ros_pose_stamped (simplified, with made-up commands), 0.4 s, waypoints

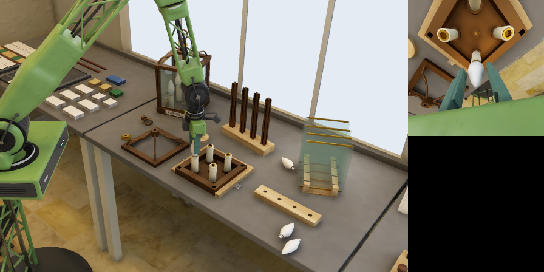R 663 137 110, 0 0 -100, 29 -96 0, 41. Base. Camera 668 -1189 1029, 2 84 -54, 100 -1 2
pose: {position: {x: 0.6635, y: 0.1375, z: 0.1103}, orientation: {x: -0.989, y: -0.147, z: -0.002, w: 0.002}}
gripper: {position: 0.0414}
base: {forward: 0.0000, left: 0.0000, turn_left: 0.000}

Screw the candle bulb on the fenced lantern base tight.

pose: {position: {x: 0.6635, y: 0.1375, z: 0.1103}, orientation: {x: -0.894, y: -0.449, z: -0.002, w: 0.001}}
base: {forward: -0.0001, left: 0.0001, turn_left: 0.000}
